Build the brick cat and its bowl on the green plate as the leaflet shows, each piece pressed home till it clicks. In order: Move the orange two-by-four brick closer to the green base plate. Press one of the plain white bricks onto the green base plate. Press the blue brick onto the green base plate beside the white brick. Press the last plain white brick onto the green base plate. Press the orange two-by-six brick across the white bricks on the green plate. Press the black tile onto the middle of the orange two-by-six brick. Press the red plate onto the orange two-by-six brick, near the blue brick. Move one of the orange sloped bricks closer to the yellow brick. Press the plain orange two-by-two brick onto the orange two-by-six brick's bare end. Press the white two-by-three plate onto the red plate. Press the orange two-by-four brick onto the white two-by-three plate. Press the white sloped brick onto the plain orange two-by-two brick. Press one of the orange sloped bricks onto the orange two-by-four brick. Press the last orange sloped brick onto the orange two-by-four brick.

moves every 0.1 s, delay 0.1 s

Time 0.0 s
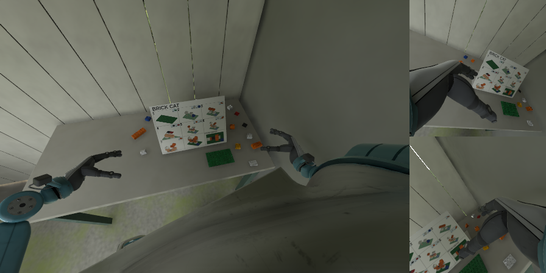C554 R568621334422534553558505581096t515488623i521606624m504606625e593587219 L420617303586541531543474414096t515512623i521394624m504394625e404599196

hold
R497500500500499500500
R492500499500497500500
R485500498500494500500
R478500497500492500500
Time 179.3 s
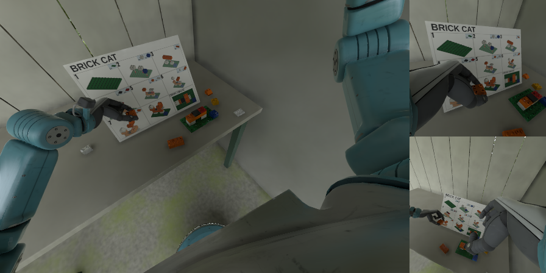C554 R513512351456585470441497580027t516518606i516576608m506544574e582533326 L440586336561569539554499416015t515474624i515434625m507455563e400587236

L551515511500497500500
L550516512499497500500
L547516514500497500500
L543516516500497500500e534505516
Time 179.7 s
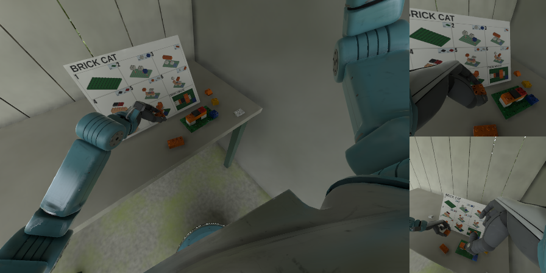C554 R513512351456585470441497580027t516518606i516576608m506544574e582533326 L462593341559569541559498419015t515474624i515434625m507455563e415593244

L536515516t503479494i504522492e529501515
L529514516500498500500e525500513
L521513515
L514512514500499500500
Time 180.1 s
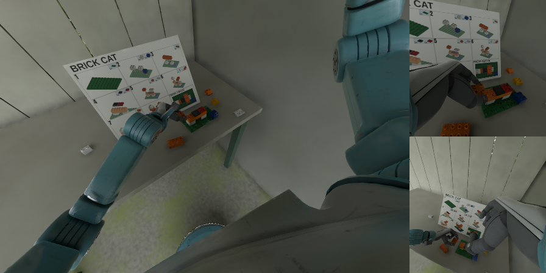C554 R513512351456585470441497580027t516518606i516576608m506544574e582533326 L478599348558569543561498421015t515474624i517434625m507455563e428594250

L508510510
L504508505
L501505502
L500502501
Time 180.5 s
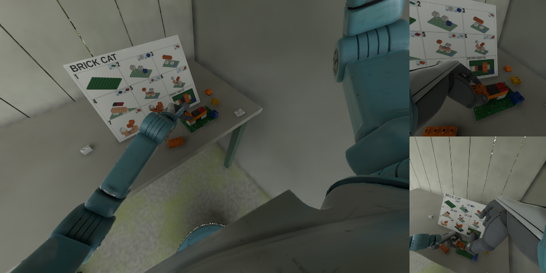C554 R513511351456585470441497580027t516518606i516576608m506544574e582533326 L482604352558569544562498422015t515474624i517434625m507455563e433593252

hold
hold
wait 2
Lt504478493
hold
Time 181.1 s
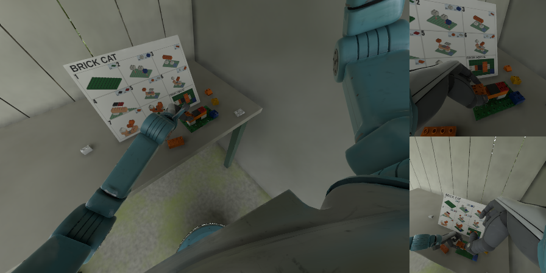C554 R513511351456585470441497580027t516518606i516576608m506544574e582533326 L482604353558569544562498422015t515474624i517434625m507455563e433593252

hold
L499501503498499500500e499495504
L498502506496498499500e498492508
L499502505e496492507
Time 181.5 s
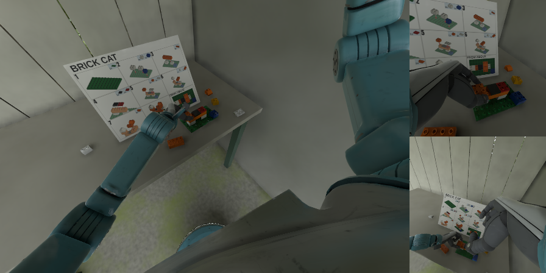C554 R513512351456585470441497580027t516518606i516576608m506544574e582533326 L482605354557570543563497422015t517474624i517434625m507455563e433593253

Le495495504
L499501501
L500502501
L500502502
